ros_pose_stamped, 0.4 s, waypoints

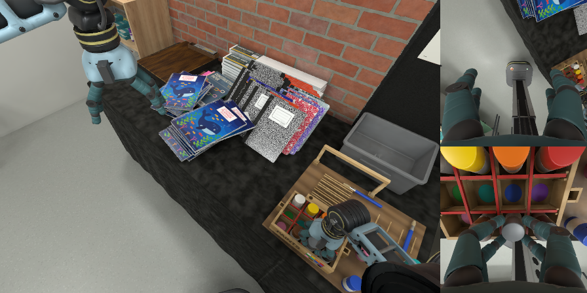R 241 -347 70, -1 2 -100, -81 -59 -1, 25, tips 19 -21 130, 19 21 130, -19 21 130, -19 -20 130. L 503 96 486, 0 0 -100, 0 -100 0, 112, tips 19 66 131, 19 -66 131, -19 -66 131, -19 66 131. Base. Camera 127 -17 779, 62 -13 -78, -21 -98 0
right_pose: {position: {x: 0.2405, y: -0.3475, z: 0.0700}, orientation: {x: -0.891, y: 0.455, z: 0.007, w: 0.007}}
right_gripper: {position: 0.0254}
right_thumb: {thumb_x: 0.0193, thumb_y: -0.0207, thumb_z: 0.1300}
right_index: {index_x: 0.0186, index_y: 0.0209, index_z: 0.1301}
right_middle: {middle_x: -0.0186, middle_y: 0.0206, middle_z: 0.1302}
right_ring: {ring_x: -0.0186, ring_y: -0.0205, ring_z: 0.1303}
left_pose: {position: {x: 0.5034, y: 0.0963, z: 0.4862}, orientation: {x: -1.000, y: 0.000, z: 0.001, w: 0.001}}
left_gripper: {position: 0.1117}
left_thumb: {thumb_x: 0.0186, thumb_y: 0.0661, thumb_z: 0.1310}
left_index: {index_x: 0.0186, index_y: -0.0661, index_z: 0.1310}
left_middle: {middle_x: -0.0186, middle_y: -0.0661, middle_z: 0.1310}
left_ring: {ring_x: -0.0186, ring_y: 0.0661, ring_z: 0.1310}
base: {forward: 0.0000, left: 0.0000, turn_left: 0.000}

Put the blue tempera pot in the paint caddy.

right_pose: {position: {x: 0.1872, y: -0.3766, z: 0.1050}, orientation: {x: -0.890, y: 0.455, z: 0.006, w: 0.003}}
right_gripper: {position: 0.0292}
right_thumb: {thumb_x: 0.0188, thumb_y: -0.0222, thumb_z: 0.1305}
right_index: {index_x: 0.0186, index_y: 0.0222, index_z: 0.1307}
right_middle: {middle_x: -0.0186, middle_y: 0.0231, middle_z: 0.1309}
right_ring: {ring_x: -0.0186, ring_y: -0.0224, ring_z: 0.1309}
left_pose: {position: {x: 0.5033, y: 0.0964, z: 0.4862}, orientation: {x: -1.000, y: 0.000, z: 0.000, w: 0.000}}
base: {forward: 0.0000, left: -0.0001, turn_left: 0.001}
